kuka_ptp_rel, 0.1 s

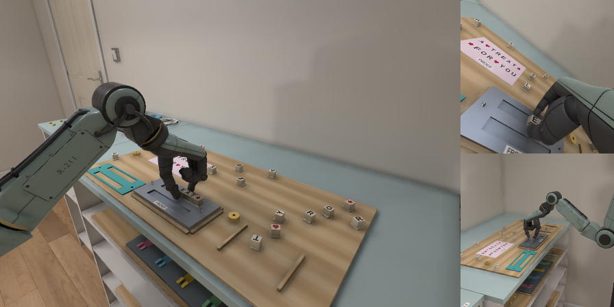R joints -48 5 121 1 -88 -2, 392 384 905, 1 -1 -100, 63 77 0, 11, tips 19 34 149, 21 77 150, 8 52 88, -13 48 79. Torso joints 656. Base. Camera 558 -117 1220, -9 91 -40, 100 10 -1

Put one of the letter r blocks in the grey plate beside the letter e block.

PTP_REL {A1 -0.02, A2 0.28, A3 0.40, A4 -0.01, A5 -0.68, A6 0.02}
GRIP(12.0)
SET_thumb({thumb_x -0.1, thumb_y -1.1, thumb_z 0.0})
SET_index({index_x 0.2, index_y 2.5, index_z 0.3})
SET_middle({middle_x 0.3, middle_y -0.6, middle_z 1.1})
SET_ring({ring_x 0.0, ring_y -0.1, ring_z 1.2})
